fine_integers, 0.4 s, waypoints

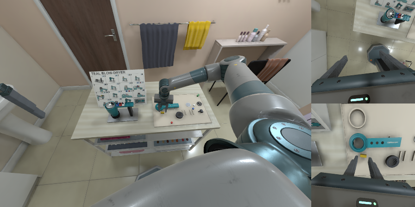R 528 -271 898, 0 0 -100, -49 -87 0, 41. L 463 329 1275, 0 0 -100, 0 -100 0, 128. Base. Head -24 52. Camera 124 -30 1584, 56 -25 -79, -40 -91 0
52796,-27108,89780,30374,-7900,-58,4050,46324,32851,127490,31406,15,-21,12800,0,0,0,-4161,9053

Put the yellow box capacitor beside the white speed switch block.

52791,-27291,86748,30474,-7791,91,4050,46337,32861,127480,31407,15,-20,12800,2,13,-1,-4155,9052
